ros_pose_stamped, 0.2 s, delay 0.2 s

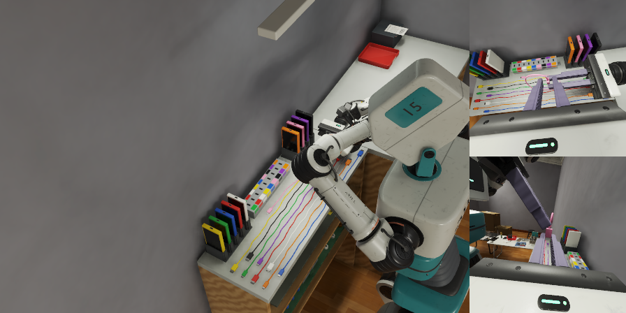R 429 -88 187, 0 100 0, 100 0 0, 15. L 415 -78 229, 64 0 -77, 0 -100 0, 25. Base. Camera -139 1036 1544, 44 -53 -72, -83 -55 -11
right_pose: {position: {x: 0.4288, y: -0.0878, z: 0.1874}, orientation: {x: -0.499, y: -0.499, z: -0.502, w: 0.499}}
right_gripper: {position: 0.0149}
left_pose: {position: {x: 0.4149, y: -0.0782, z: 0.2294}, orientation: {x: -0.940, y: 0.001, z: -0.342, w: 0.000}}
left_gripper: {position: 0.0249}
base: {forward: 0.0000, left: 0.0000, turn_left: 0.000}

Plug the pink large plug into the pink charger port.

right_pose: {position: {x: 0.4284, y: -0.0882, z: 0.1868}, orientation: {x: -0.500, y: -0.499, z: -0.501, w: 0.499}}
right_gripper: {position: 0.0000}
left_pose: {position: {x: 0.4292, y: -0.0783, z: 0.2130}, orientation: {x: -0.940, y: 0.002, z: -0.342, w: -0.001}}
